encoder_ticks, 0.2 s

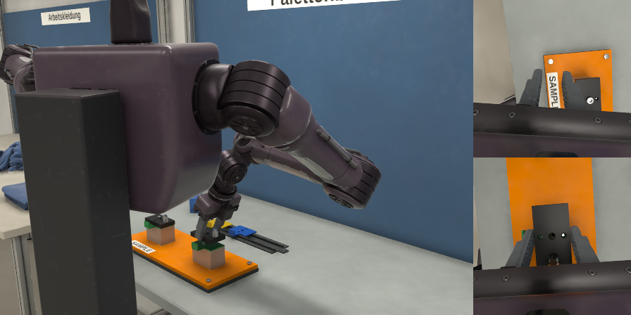R joints 48 24 -71 105 -68 -36 -102, 396 73 107, 15 42 -90, 94 -34 0, 48. L joints 110 62 -128 119 -77 -22 25, 424 358 162, 19 32 -93, 87 -50 0, 26. Torso joints 849. Base. Camera -682 -588 605, 86 46 -23, 46 -89 -3
2597,2317,1240,3241,1277,1644,892,48,3297,2757,592,3405,1172,1798,2337,26,849,0,0,2048

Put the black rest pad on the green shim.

2589,2320,1234,3233,1297,1642,872,38,3297,2757,592,3405,1172,1797,2337,26,849,0,0,2048
